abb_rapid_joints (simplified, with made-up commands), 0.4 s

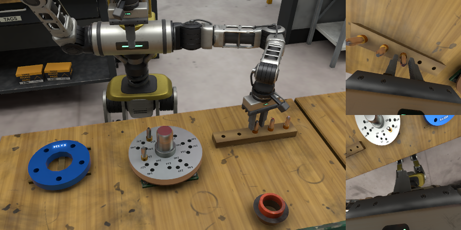R joints 148 11 -96 88 -33 98 -102, 277 13 332, 0 0 -100, 0 -100 0, 0. L joints 101 82 -95 106 -87 96 -136, 379 417 63, 0 0 -100, 34 -94 0, 30. Torso joints 440. Camera 1223 98 841, -76 3 -65, 5 100 -1
T_ROB_R: MoveAbsJ [148.3,11.3,-96.0,88.1,-33.0,97.9,-102.2], v10, fine, tool0;
T_ROB_R: g_MoveTo 0.0;
T_ROB_L: MoveAbsJ [101.0,82.2,-94.8,106.1,-86.8,95.6,-136.2], v10, fine, tool0;
T_ROB_L: g_MoveTo 29.5;
Set_torso [439.7];

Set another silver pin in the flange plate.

T_ROB_L: MoveAbsJ [100.1,82.4,-95.1,106.3,-87.3,94.4,-136.2], v20, fine, tool0;
